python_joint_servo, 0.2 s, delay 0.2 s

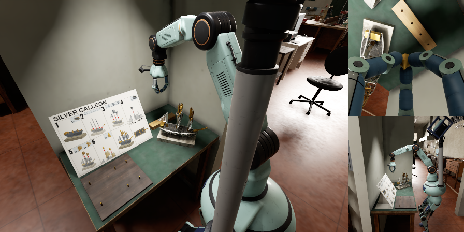R joints 7 26 80 1 65 61, 547 -71 254, 1 0 -100, 36 -93 1, 9, tips 0 -14 145, 10 6 145, -10 6 145. Torso joints 285. Base. Camera -121 446 705, 58 -56 -60, -67 -74 5
arm.servo_j([0.130, 0.462, 1.401, 0.017, 1.139, 1.070])
arm.gripper.move(0.009)
arm.move_thumb(0.000, -0.014, 0.145)
arm.move_index(0.010, 0.006, 0.145)
arm.move_middle(-0.010, 0.006, 0.145)
torso.move(0.285)
base.move(0.000, 0.000, 0.000)

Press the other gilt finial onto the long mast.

arm.servo_j([0.167, 0.201, 1.664, 0.023, 1.147, 1.039])
arm.gripper.move(0.000)
arm.move_thumb(0.000, -0.004, 0.140)
arm.move_index(-0.003, -0.002, 0.137)
arm.move_middle(0.003, -0.002, 0.137)
